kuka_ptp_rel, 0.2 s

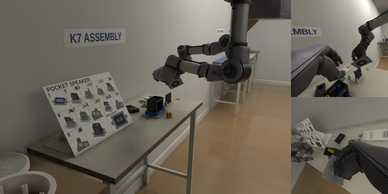R joints 34 -5 49 48 -88 2, 507 -26 178, -66 63 -41, 75 48 -46, 25, tips 15 25 124, 22 65 125, 5 65 125, -12 42 56, -28 39 51. L joints -11 5 107 70 -43 -42, 459 118 206, 34 -63 -70, -79 22 -57, 22, tips 15 -28 124, 22 -65 126, 5 -65 125, -11 -40 66, -27 -38 60. Torso joints 654. Base. Camera -395 1158 491, 67 -69 -27, -72 -70 0

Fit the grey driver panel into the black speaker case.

R: PTP_REL {A1 -0.11, A2 -0.08, A3 0.19, A4 -0.04, A5 -0.02, A6 0.09}
R: GRIP(10.6)
L: PTP_REL {A1 6.39, A2 -0.66, A3 -7.82, A4 9.04, A5 -8.54, A6 -10.62}
L: GRIP(22.1)
